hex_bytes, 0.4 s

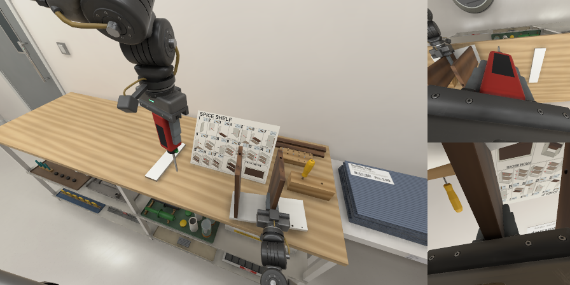R 232 644 389, 20 -1 98, -98 6 20, 15. L -111 287 347, 0 100 1, -79 -1 62, 42. Base. Head 12 42. Camera 773, 0 67 74, 100 0 0

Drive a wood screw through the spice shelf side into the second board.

8CC8077FD812822872FFF800800800800800800B52800800800800800
